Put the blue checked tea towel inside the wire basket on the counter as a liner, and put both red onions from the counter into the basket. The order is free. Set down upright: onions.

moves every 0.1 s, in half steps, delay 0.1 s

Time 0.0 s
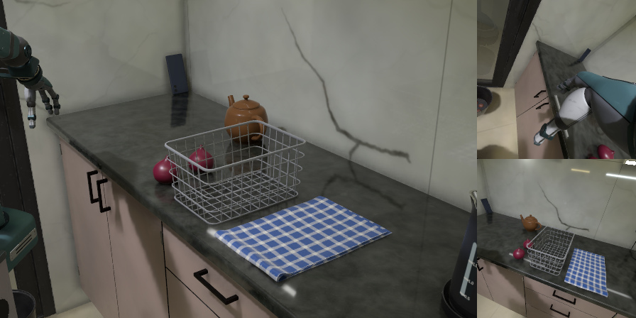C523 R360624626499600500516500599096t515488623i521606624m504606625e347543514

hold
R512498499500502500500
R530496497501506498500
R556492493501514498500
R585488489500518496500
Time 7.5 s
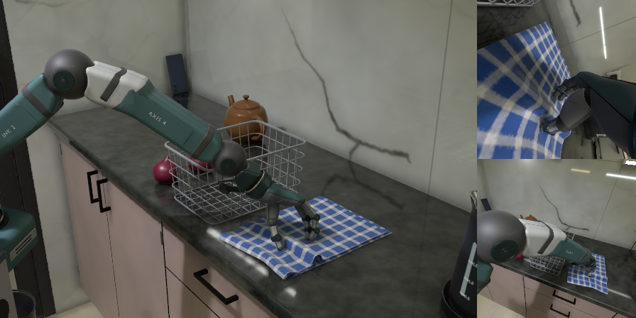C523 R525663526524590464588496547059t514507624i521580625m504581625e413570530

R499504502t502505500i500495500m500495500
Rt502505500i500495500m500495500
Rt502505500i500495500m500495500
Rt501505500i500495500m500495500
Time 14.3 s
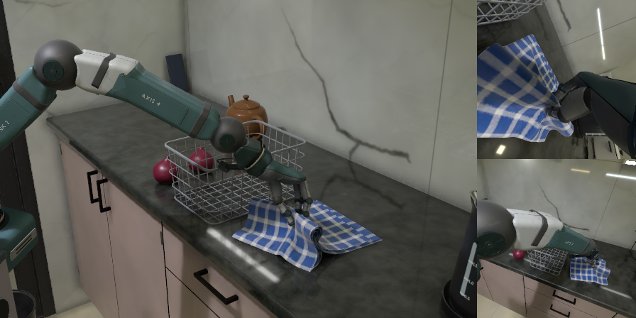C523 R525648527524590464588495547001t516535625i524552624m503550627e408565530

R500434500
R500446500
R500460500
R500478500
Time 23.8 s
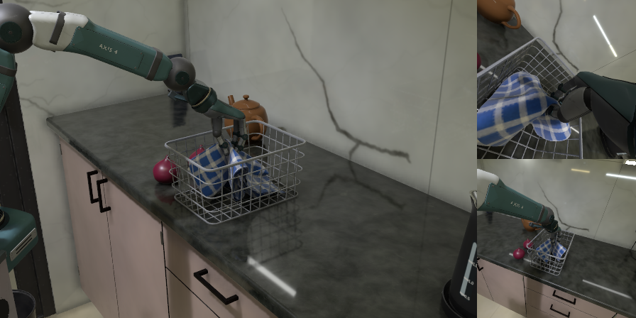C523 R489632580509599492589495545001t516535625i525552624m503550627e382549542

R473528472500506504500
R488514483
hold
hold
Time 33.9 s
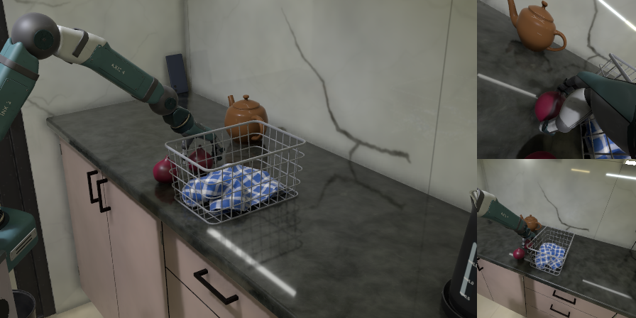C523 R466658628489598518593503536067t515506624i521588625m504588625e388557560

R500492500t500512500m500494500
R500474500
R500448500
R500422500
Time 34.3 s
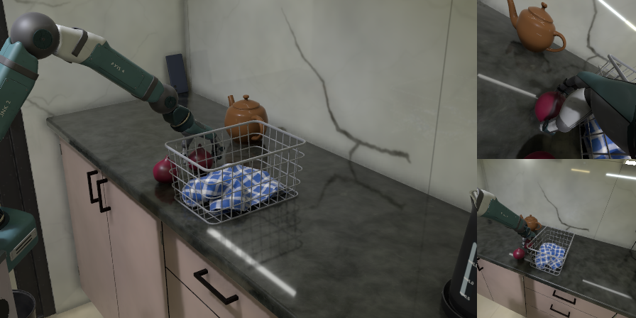C523 R466656628489598518593503536066t515507625i521588625m504588625e387556559

R500404500
R500396500
R500394500
R500394500
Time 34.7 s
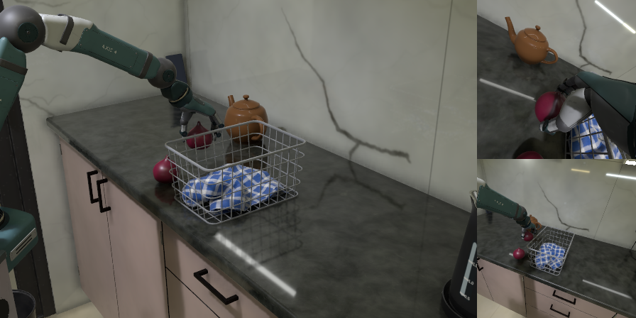C523 R466637628490598518593503536066t515507625i521588625m504588626e381552555

R511398492500502500500
R527406480500506500500
R547426462500510500500
R565456447500514500500
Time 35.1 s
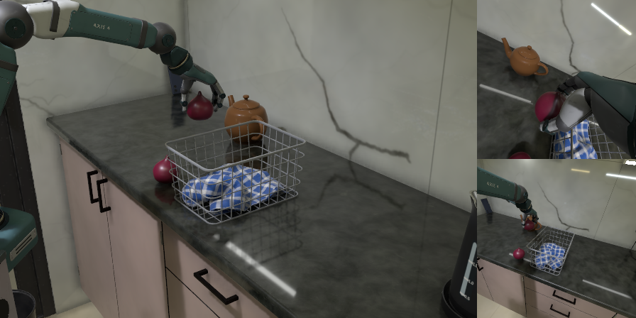C523 R469616626490598518594503534066t515507625i521588625m504588626e378549551

R576480437500518500500
R583494433500518500500
R583498431500518500500
R582500430500518500500
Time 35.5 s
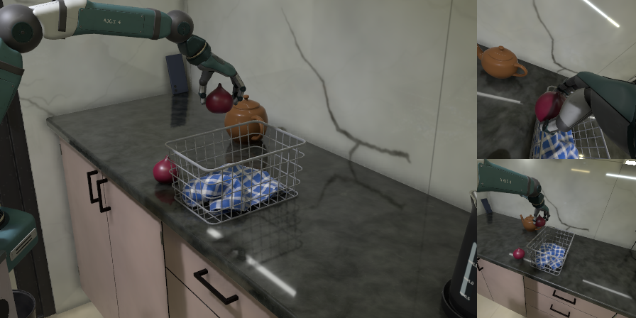C523 R484610614492598519597503523066t515507625i521588625m504588626e384552550

R582504430501516498500
R581512432499516497500
R571534438500514500500
R553564452500510500500
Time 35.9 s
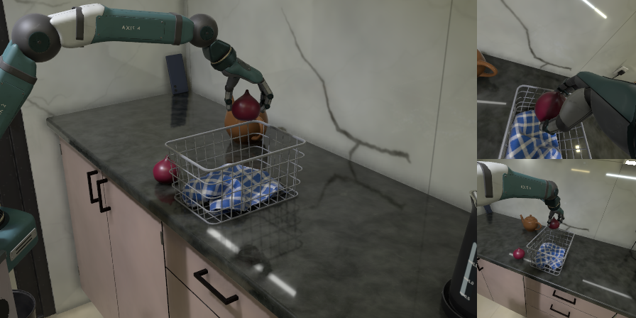C523 R501611600494598520599503511066t515507625i521588625m504588626e393557549

R534584470501506498500
R516590485
R503582493
R500562496
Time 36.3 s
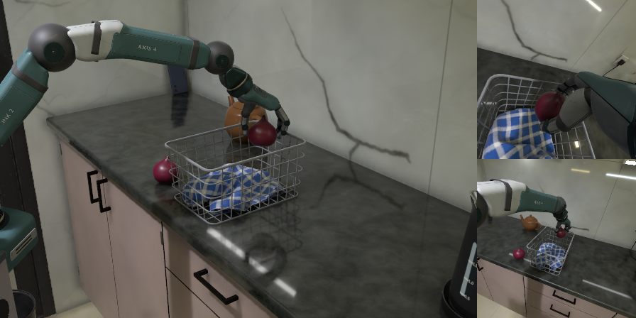C523 R509627593496598521600503506066t515507625i521588625m504588626e400561548

R499536497500500500500
R500514500
hold
hold
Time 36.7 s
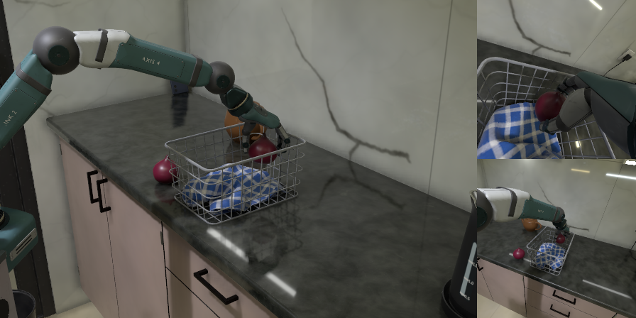C523 R509636593496598520600503505066t515507625i521588625m504588626e402562549

hold
hold
R499516493496496498500
R500536487493492497500t501512499i499493500m501494499
R500556482490490498500
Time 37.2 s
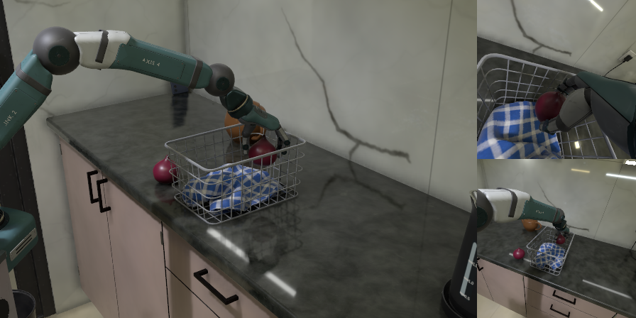C523 R509638592496598519600502507066t515507625i521588625m504588626e402563549

R500566482490488498500
R500560487493490497500
R500544491496496498500
R498532495
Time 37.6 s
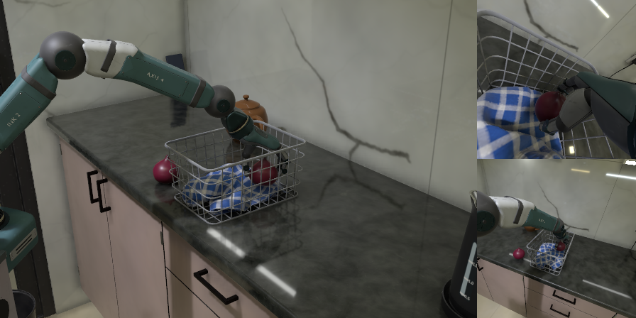C523 R509651589497599513599501514066t515507624i521588625m504588625e405565549

R501524498
R500514500
hold
hold
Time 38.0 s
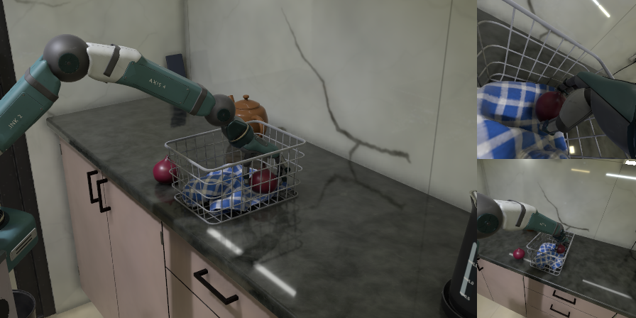C523 R509655588497599512599501514066t515507624i521587625m504587625e406566549

hold
R500502500t500511500i499494500m501495499
Rt500505500i500497500m500498500
Rt500499500i500501500m500501500
Rt500497500i500503500m500503500
Rt500496500i500505500m500504500
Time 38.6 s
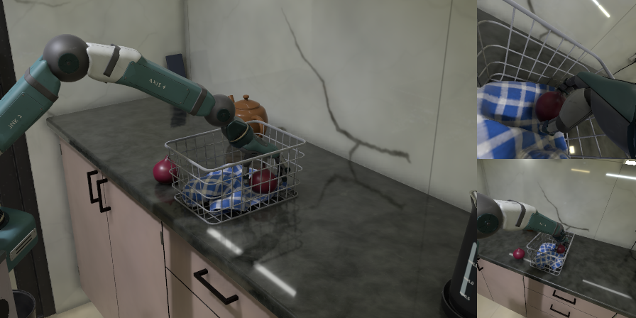C523 R509655588497599512599501514069t515505624i521589625m504589625e406567549

Rt500495500m500505500
R500500500i500502500m500503500
Rt500499500m500501500
hold
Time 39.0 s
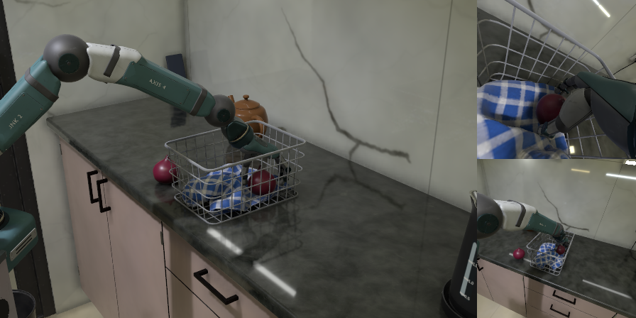C523 R509656588497599512599501514078t515500624i521593625m504593625e406567549

R500486500
R500466500
R500442500
R500424500
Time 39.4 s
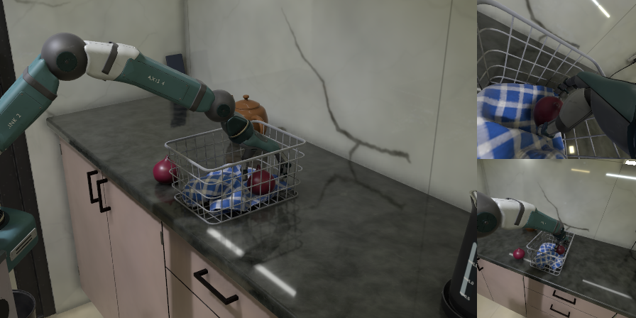C523 R509651588497599512599501514078t515500624i521593625m504593625e405566549

R500410500
R500396500
R492392503498498499500
R481392507498496499500
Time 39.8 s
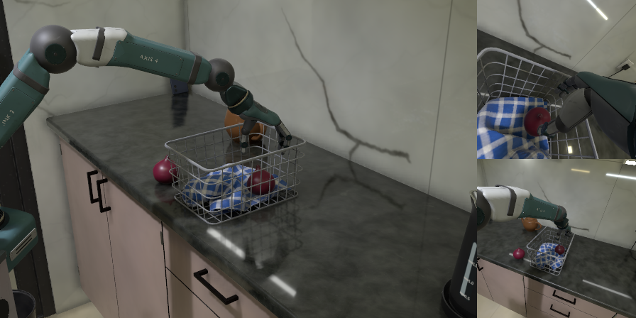C523 R509631588497599512599501514078t515500624i521593625m504593625e401561547

R457410517497492501500
R429436528495486502500
R408464536493480501500
R397484540494478499500
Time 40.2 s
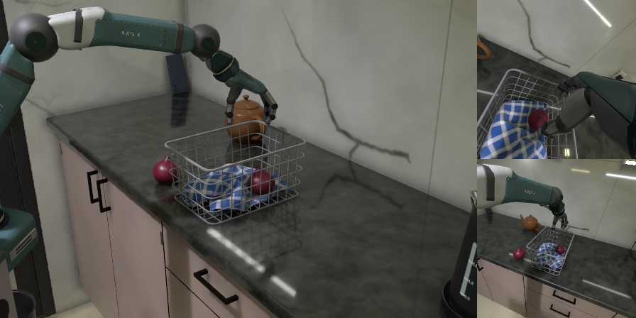C523 R498614592496599509597502522078t515500624i521593625m504593625e392555546

R396496542496478500500
R394500543495478502500
R394500543493476501500
R393500545493474501500
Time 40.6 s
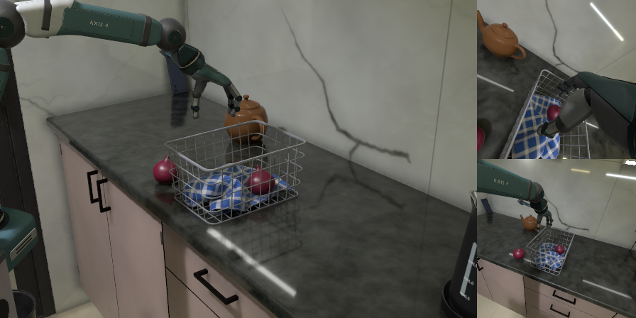C523 R476613600496600505593502538078t515500624i521593625m504593625e377548544

R393502545493472501500
R393506545493472501500
R403526543496474500500
R414554537496478500500
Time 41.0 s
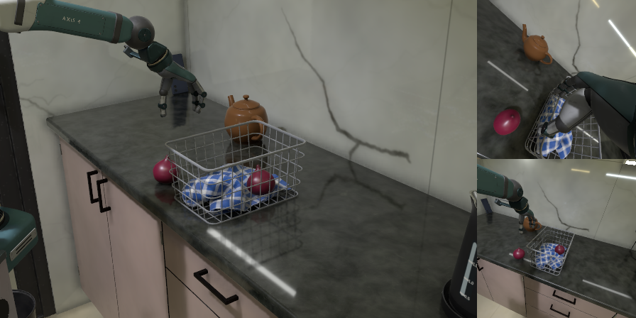C523 R454614608496600499583504555078t515500624i521593625m504593625e364544540

R441580527497484501500
R470594517
R488586507
R496564503
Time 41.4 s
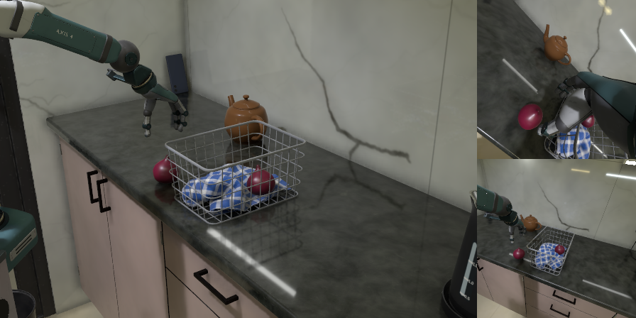C523 R444631612496600497578505563078t515500624i521593625m504593625e362543541

R497536501
hold
hold
hold
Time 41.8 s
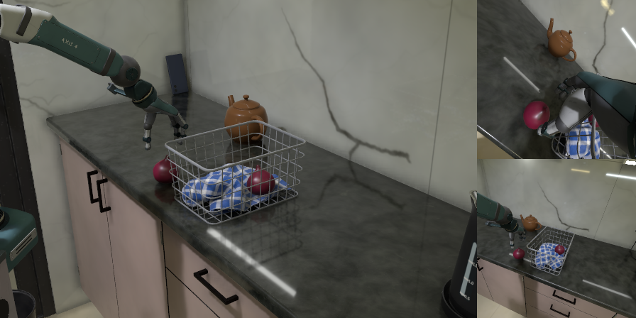C523 R443638612496600497578505563078t515500624i521593625m504593625e365544543

hold
R500512500501500498500t500498500i500502500m500502500
R499528497502500496500t500492500i500507500m500508500
R499546497503500495500i500507500
R499558497505500494500i500505500
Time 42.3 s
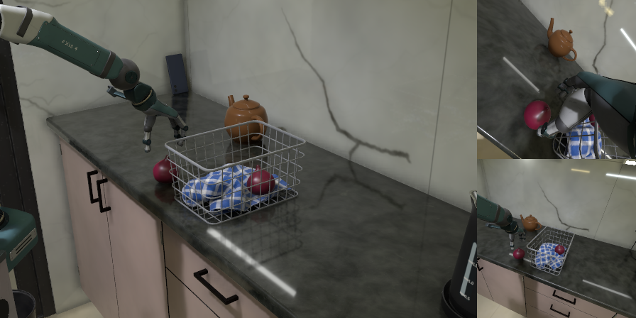C523 R443640612497600498578504563084t515497624i521596625m504596625e365544543

R499562497
R498558499
R500548500
R500536500
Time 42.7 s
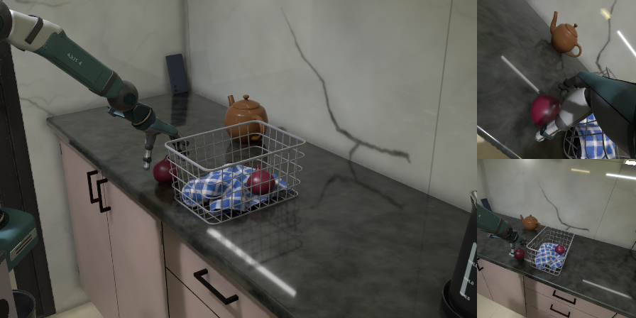C523 R443653612500600500578500563094t515492624i521601625m504601625e369546547

R500520500
hold
hold
hold
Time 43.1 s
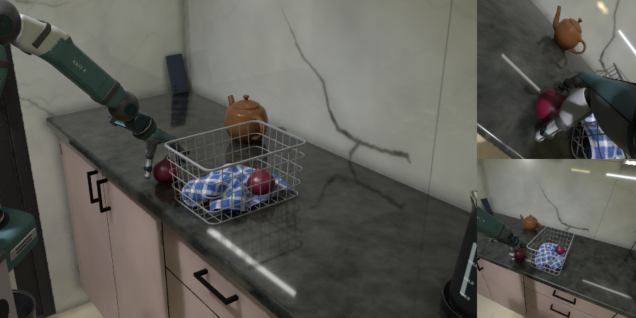C523 R443658612500600500578500563094t515492624i521601625m504601625e372547549

Rt500513500i500488500m500488500
hold
Rt500511500i500490500m500488500
Rt500510500i500490500m500492500
Rt499500500i500489500m500502500
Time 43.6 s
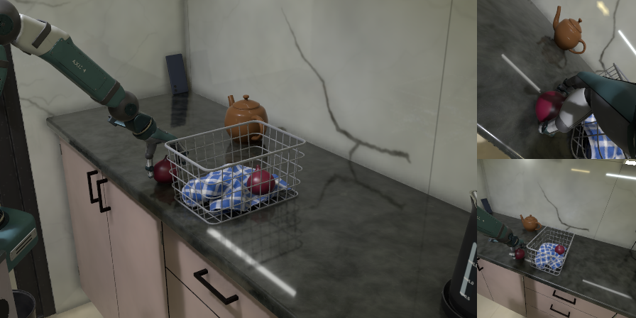C523 R443658612500600500578500563070t515505625i521589626m504590625e372547549

Rt500503500i500501500m500500499
Rt501509500i499500500m500498500
Rt501515500i499498500m500496500
R500490500i499494500m500496500
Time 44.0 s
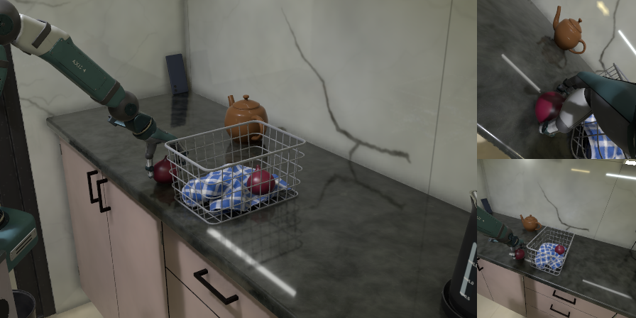C523 R443658612500600500578500563069t515505624i521588626m504589625e372547549

R500474500i500492500m500494500
R500450500
R500422500
R500404500
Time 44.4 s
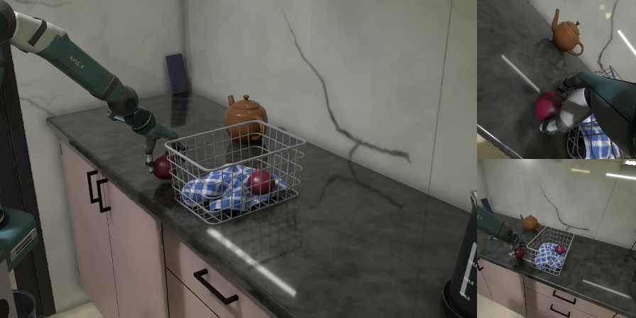C523 R443653612500600500578500563067t515507625i521588626m504589626e369546547

R500396500
R501396498
R501394498
R512398493500502500500
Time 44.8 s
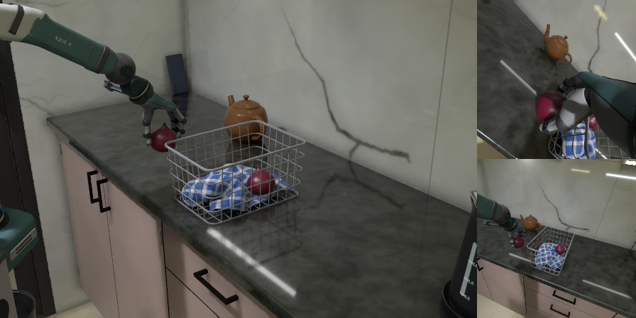C523 R443632612500600500578500563067t515507625i521588626m504589626e361543540

R530406483500506500500
R551426471500512500500
R571454456500518500500
R585480447500520500500
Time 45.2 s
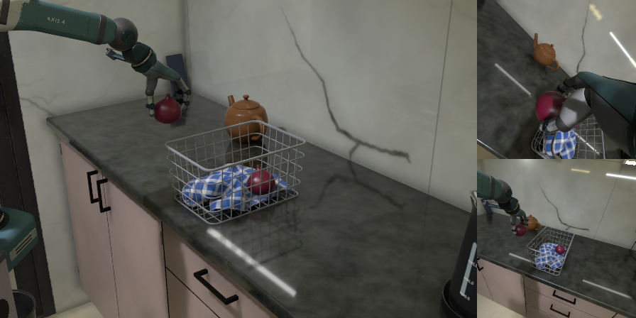C523 R449612608500600500581500559067t515507625i521588626m504589626e358543537

R591494443500520500500
R592504442500520500500
R590514441500518500500
R580536447501516498500
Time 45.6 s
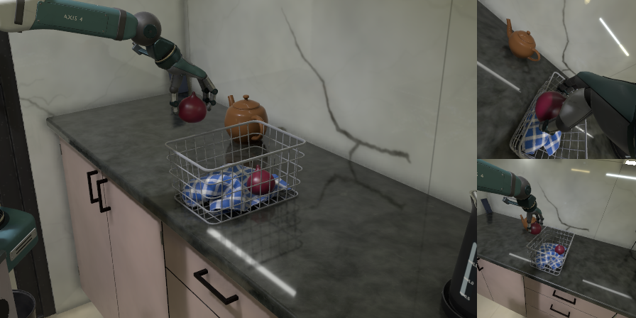C523 R467610598499600500588501547067t515507625i521588626m504589626e366544540

R562564458501512498500
R539586474
R518594486498502499500
R505584494
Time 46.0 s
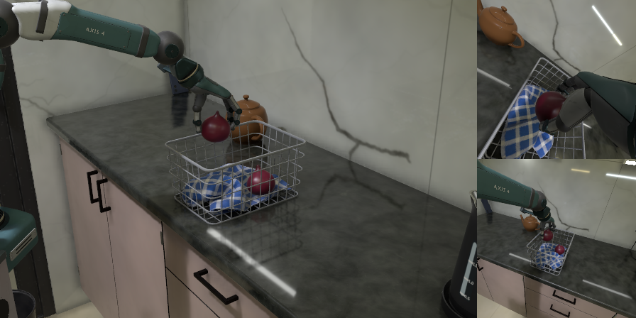C523 R480622590499600500592500538067t515507625i521588626m504589626e376547542

R499562497
R498536499
R498514499
hold
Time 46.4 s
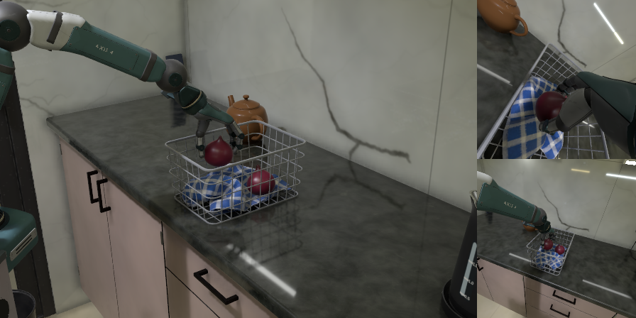C523 R481636589500600500592500538067t515507625i521588626m504589626e380549543

hold
hold
R500516500
R500536500
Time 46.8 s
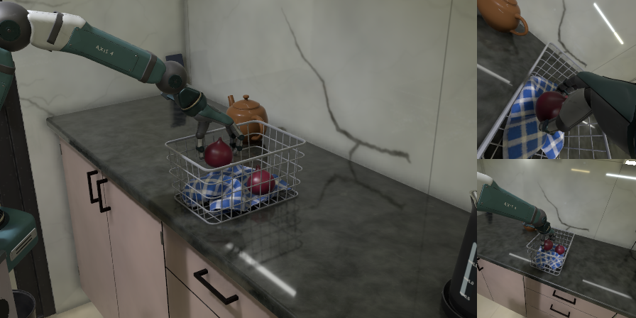C523 R481636589500600500592500538067t515507625i521588626m504589626e380549543

R500556500
R500562500
R500556500
R500540500
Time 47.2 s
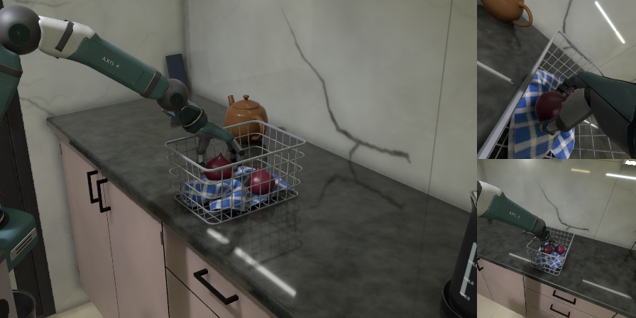C523 R481648589500600500592501538067t515507625i521588626m504589626e384551545

R500530500
R498524499
R498516499
hold
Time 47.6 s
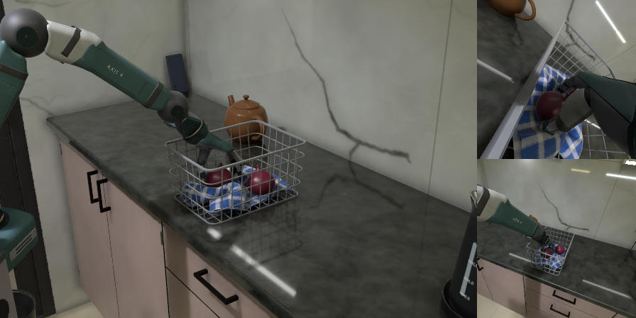C523 R481654589500600500592500538067t515507625i521588626m504589626e388553546

hold
hold
Ri499493500
Rt500506500i499497500m500498500
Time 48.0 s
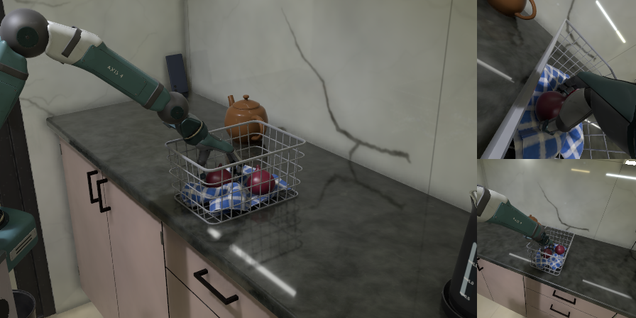C523 R481654589500600500592500538067t515507625i521588626m504589626e388553546

Rt500498500i500503500m500502500
Rt500494500i500505500m500504500
hold
Ri500503500
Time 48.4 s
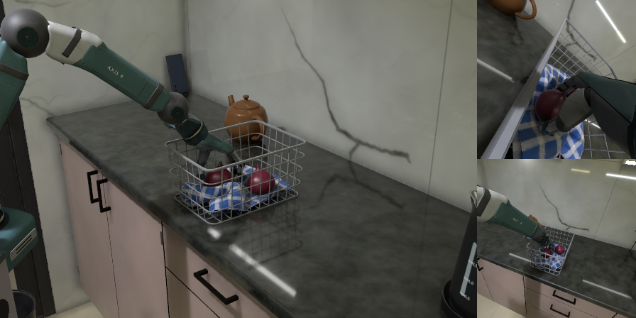C523 R481655589500600500592500538075t515502625i521592626m504592626e388553546

R500494500i500501500
R502482501
R502464501
R502446501
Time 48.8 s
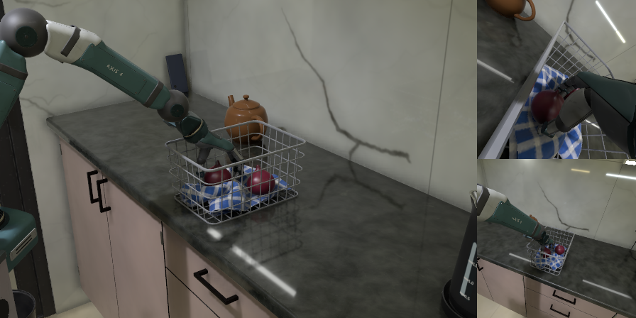C523 R481652589500600500592500538077t515501625i521593626m504593626e387552546

R507434499
R519426498501502498500
R537434496502504496500
R558458494502504490500
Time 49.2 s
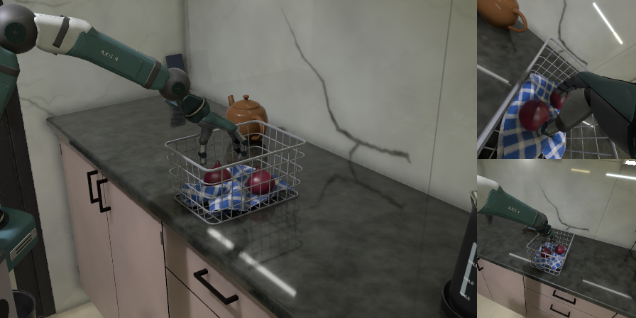C523 R484638589501600500593499538077t515501625i521593626m504593626e383550544

R572486492503504484500
R575500491504504482500
R566506491504502482500
R550506493502502486500
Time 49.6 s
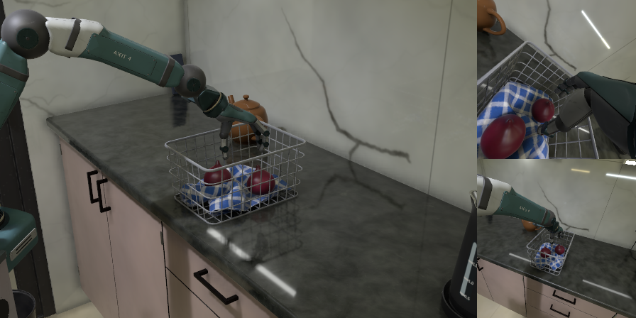C523 R499635587511599502593489535077t515501625i521593626m504593626e389553545

R533504496502502490500
R516500499
hold
hold
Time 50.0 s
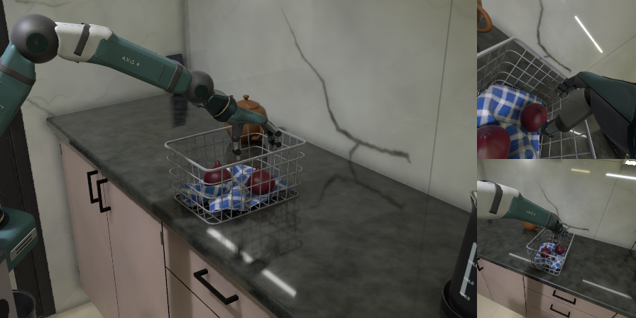C523 R505635587517599504593483534077t515501625i521593626m504593626e393555545

R500516500t500495500i500504500m501505500
R500532500t500494500i500505500m501506500
R502548501
R504556502
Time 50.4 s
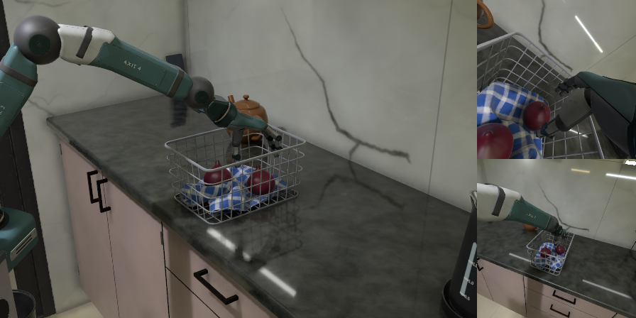C523 R505640587517598504593483534087t515496625i521598626m504598626e394556546

R504562502
R505558503
R506548501
R506536501
